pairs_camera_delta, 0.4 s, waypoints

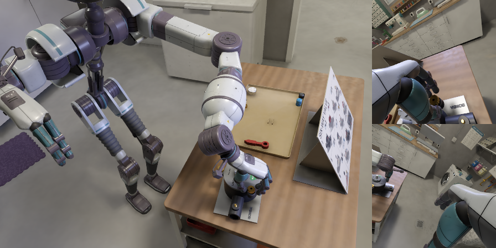R -346 48 733, 12 71 69, 76 38 -52, 119, tips 21 -14 152, 30 130 154, 6 130 155. L 225 221 995, 10 72 68, -99 3 10, 30, tips 21 -33 153, 34 -83 154, 9 -83 154. Base. Camera 1795, -12 -71 -69

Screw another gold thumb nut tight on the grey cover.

R: position x=+0 y=+0 z=+0 rotation rx=+0.0 ry=+0.0 rz=-0.1 | L: position x=+0 y=-1 z=-1 rotation rx=-4.0 ry=-31.8 rz=-32.1 grip=-1 thumb thumb_x=+0 thumb_y=+0 thumb_z=+0 middle middle_x=+0 middle_y=+0 middle_z=+0 | base forward=+0 left=+0 turn_left=+0.0
